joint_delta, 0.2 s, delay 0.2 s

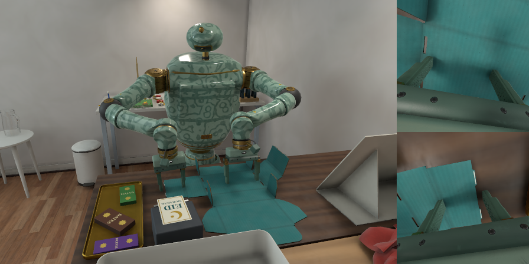R joints 86 43 -82 91 109 -99 77, 563 -227 15, 1 7 -100, 0 -100 -7, 70. L joints 97 15 -98 85 99 -90 100, 572 37 16, 19 0 -98, -1 -100 0, 106. Torso joints 207. Base. Camera 1383 -303 518, -92 19 -34, 21 98 0

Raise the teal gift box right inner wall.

R504480496494499498515499 L485497496488488512490501 T499
